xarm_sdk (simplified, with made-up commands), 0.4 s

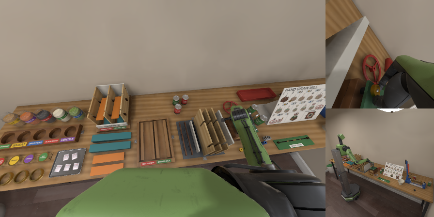R 471 -509 128, -10 -50 -86, 98 -20 0, 5, tips 15 32 123, 16 59 125, 7 45 62, -10 42 56. Base. Head 0 58. Camera 118 -4 803, 53 0 -85, 0 -100 0
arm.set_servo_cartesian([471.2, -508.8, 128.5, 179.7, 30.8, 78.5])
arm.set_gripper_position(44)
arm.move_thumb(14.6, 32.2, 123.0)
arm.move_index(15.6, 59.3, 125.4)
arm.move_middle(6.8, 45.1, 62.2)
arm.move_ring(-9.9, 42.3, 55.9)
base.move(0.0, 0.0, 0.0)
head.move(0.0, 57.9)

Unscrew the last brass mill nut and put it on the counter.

arm.set_servo_cartesian([471.4, -507.0, 129.3, 179.9, 31.0, 78.8])
arm.set_gripper_position(0)
arm.move_thumb(20.1, 59.9, 111.0)
arm.move_index(22.5, 27.5, 108.8)
arm.move_middle(6.7, 44.5, 62.9)
arm.move_ring(-9.9, 42.2, 56.0)
